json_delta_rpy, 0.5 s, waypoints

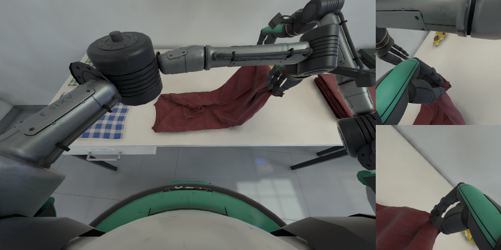R 646 -305 1013, 10 1 -99, 97 20 10, 0, tips 14 36 124, 21 48 125, 8 49 126, -13 47 121, -28 49 109. L 426 -310 1012, 8 -5 -100, -83 55 -10, 0, tips 16 -44 124, 22 -57 125, 4 -53 125, -13 -50 121, -28 -52 110. Base. Head 0 54. Camera 108 0 1322, 51 0 -86, 0 -100 0

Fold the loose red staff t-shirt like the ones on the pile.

{"right": {"position": {"x": 0.0, "y": 8.0, "z": 0.0}, "rotation": {"roll": 0.0, "pitch": -0.1, "yaw": 0.0}, "thumb": {"thumb_x": 5.1, "thumb_y": 35.8, "thumb_z": -17.7}, "index": {"index_x": -2.5, "index_y": -19.2, "index_z": -9.1}, "middle": {"middle_x": -3.1, "middle_y": -10.1, "middle_z": -5.7}, "ring": {"ring_x": 0.0, "ring_y": 0.3, "ring_z": 0.4}, "little": {"little_x": 0.1, "little_y": 0.4, "little_z": 0.0}}, "left": {"position": {"x": 0.0, "y": 6.0, "z": 0.0}, "rotation": {"roll": -0.1, "pitch": 0.0, "yaw": 0.0}, "thumb": {"thumb_x": 4.2, "thumb_y": -33.6, "thumb_z": -19.0}, "index": {"index_x": -2.3, "index_y": 18.7, "index_z": -8.2}, "middle": {"middle_x": 0.5, "middle_y": 8.5, "middle_z": -4.1}, "ring": {"ring_x": 0.0, "ring_y": -0.1, "ring_z": 0.0}, "little": {"little_x": 0.0, "little_y": -0.1, "little_z": 0.0}}, "base": {"forward": 0.0, "left": -0.3, "turn_left": 0.0}, "head": {"pan": 0.0, "tilt": -0.4}}
